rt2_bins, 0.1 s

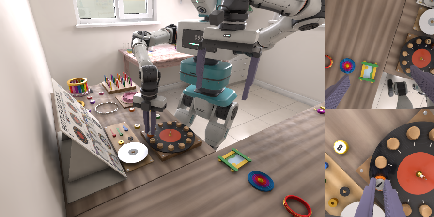R 541 26 50, 1 0 -100, -33 94 0, 16. L 518 300 317, 0 0 -100, 9 -100 0, 128. Base. Camera 1020 494 537, -67 -56 -49, -64 77 1

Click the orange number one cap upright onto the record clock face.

0 128 128 134 128 128 127 222 128 128 128 128 128 128 0 128 128 128
